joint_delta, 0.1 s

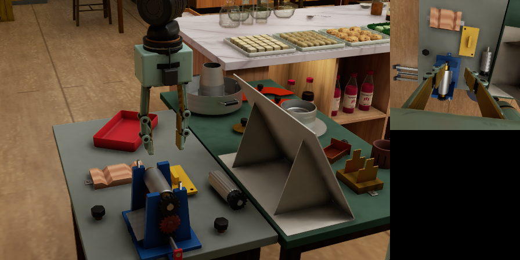R joints 44 31 116 -1 33 -133, 507 -472 213, 0 -2 -100, -100 0 0, 66. Torso joints 160. Base. Camera 811 558 756, -31 -85 -43, -94 34 1

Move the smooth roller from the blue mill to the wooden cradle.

R463492510514504524500
